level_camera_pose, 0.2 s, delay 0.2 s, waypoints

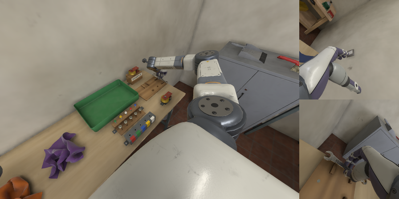R 90 546 699, 5 100 6, 68 -8 73, 8, tips 15 33 125, 24 58 125, 5 56 125, -10 43 56, -22 42 51. L -633 3 -145, -85 -9 52, 52 -29 80, 96, tips 15 12 123, 21 -106 124, 4 -106 125, -13 -107 122, -28 -104 102. Base. Head -47 51. Camera 594, 0 77 63, 100 0 0
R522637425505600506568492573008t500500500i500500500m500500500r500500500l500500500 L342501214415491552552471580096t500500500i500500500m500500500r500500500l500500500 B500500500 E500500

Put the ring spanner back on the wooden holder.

R523640425505600506566492574000t500517494i499493497m500491496l501499500 E503500
